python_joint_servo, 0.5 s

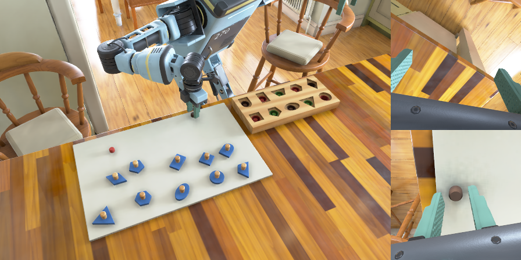R joints 143 95 -108 126 -88 97 -51, 343 -452 36, 0 0 -100, 99 -13 0, 33. L joints 151 49 -96 93 113 -108 47, 487 291 246, 0 0 -100, 0 100 0, 110. Torso joints 395. Base. Camera 951 -1018 853, -49 46 -74, 69 73 0
right.servo_j([2.492, 1.667, -1.888, 2.207, -1.534, 1.688, -0.889])
right.gripper.move(0.033)
left.servo_j([2.638, 0.851, -1.668, 1.623, 1.978, -1.887, 0.818])
left.gripper.move(0.110)
torso.move(0.395)
base.move(0.000, 0.000, 0.000)

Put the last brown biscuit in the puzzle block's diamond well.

right.servo_j([2.487, 1.667, -1.891, 2.208, -1.538, 1.682, -0.889])
right.gripper.move(0.015)
